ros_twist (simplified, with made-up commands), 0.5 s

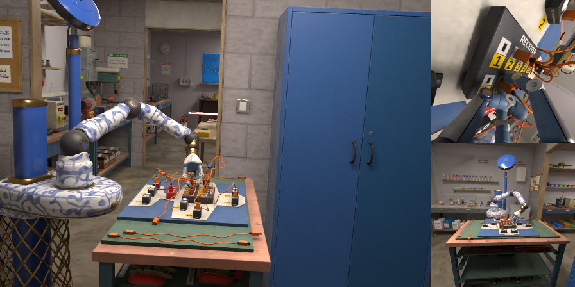R 431 342 77, 33 -59 -73, 17 -73 67, 21, tips 0 27 100, 14 2 147, -13 4 147. Base. Camera 1150 -1338 555, -34 93 -15, 93 35 4

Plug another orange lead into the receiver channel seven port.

twist: {linear: {x: -0.001, y: 0.001, z: 0.012}, angular: {x: 0.00, y: 0.00, z: 0.00}}
gripper: {position: 0.006}
thumb: {thumb_x: 0.000, thumb_y: 0.000, thumb_z: 0.000}
index: {index_x: 0.000, index_y: 0.000, index_z: 0.000}
middle: {middle_x: 0.000, middle_y: 0.000, middle_z: 0.000}
cmd_vel: {linear: {x: 0.000, y: 0.000}, angular: {z: 0.000}}
